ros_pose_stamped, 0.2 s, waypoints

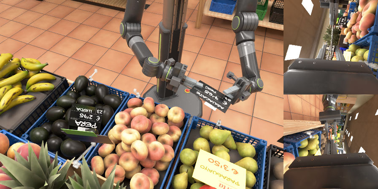R 477 -170 273, 65 74 -19, -3 27 96, 1. L 546 -96 257, 22 -94 26, 4 -26 -96, 30. Camera 941 -562 880, -63 20 -75, 33 94 -2
right_pose: {position: {x: 0.4774, y: -0.1699, z: 0.2732}, orientation: {x: 0.197, y: 0.745, z: 0.571, w: 0.284}}
right_gripper: {position: 0.0008}
left_pose: {position: {x: 0.5460, y: -0.0955, z: 0.2570}, orientation: {x: -0.075, y: 0.602, z: -0.791, w: 0.081}}
left_gripper: {position: 0.0305}

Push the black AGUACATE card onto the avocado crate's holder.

right_pose: {position: {x: 0.4783, y: -0.1709, z: 0.2729}, orientation: {x: 0.197, y: 0.744, z: 0.572, w: 0.283}}
right_gripper: {position: 0.0003}
left_pose: {position: {x: 0.5468, y: -0.0965, z: 0.2568}, orientation: {x: -0.075, y: 0.602, z: -0.791, w: 0.081}}
left_gripper: {position: 0.0000}
